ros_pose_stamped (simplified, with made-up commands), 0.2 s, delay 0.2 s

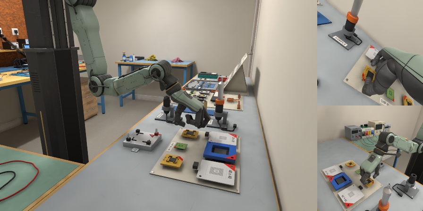R 615 -52 31, 0 0 -100, 100 7 0, 28, tips 22 24 129, 22 89 130, 8 53 90, -13 48 80. Base. Camera 798 -861 381, -35 89 -30, 93 37 0
pose: {position: {x: 0.6146, y: -0.0519, z: 0.0311}, orientation: {x: -0.683, y: -0.731, z: -0.001, w: 0.001}}
gripper: {position: 0.0277}
thumb: {thumb_x: 0.0216, thumb_y: 0.0238, thumb_z: 0.1289}
index: {index_x: 0.0223, index_y: 0.0886, index_z: 0.1300}
middle: {middle_x: 0.0077, middle_y: 0.0526, middle_z: 0.0898}
ring: {ring_x: -0.0131, ring_y: 0.0482, ring_z: 0.0802}
base: {forward: 0.0000, left: 0.0000, turn_left: 0.000}

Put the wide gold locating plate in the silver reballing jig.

pose: {position: {x: 0.6156, y: -0.0529, z: 0.0169}, orientation: {x: -0.682, y: -0.731, z: -0.001, w: 0.000}}
gripper: {position: 0.0282}
thumb: {thumb_x: 0.0221, thumb_y: 0.0242, thumb_z: 0.1287}
index: {index_x: 0.0223, index_y: 0.0887, index_z: 0.1299}
middle: {middle_x: 0.0078, middle_y: 0.0526, middle_z: 0.0897}
ring: {ring_x: -0.0131, ring_y: 0.0479, ring_z: 0.0802}
